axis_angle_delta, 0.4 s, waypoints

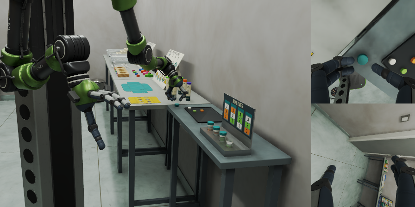R 428 -273 230, 83 -13 -54, 53 -8 84, 126, tips 0 -75 146, 12 74 147, -12 74 147. L 109 740 35, 13 -1 -99, 99 -10 13, 35, tips 0 26 130, 12 -26 131, -12 -26 131. Base. Camera 894 -847 484, -49 83 -26, 86 51 3

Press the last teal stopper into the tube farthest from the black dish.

right position: 0.0 0.0 0.0; rotation: 0.57 0.82 -0.04 0.1; index: 0.0 0.0 0.0; middle: 0.0 0.0 0.0
left position: 0.1 0.0 -2.2; gripper: 1.9; thumb: 0.0 -0.8 0.0; index: 0.0 0.9 0.0; middle: 0.0 0.8 0.0
base: 0.0 0.0 0.0
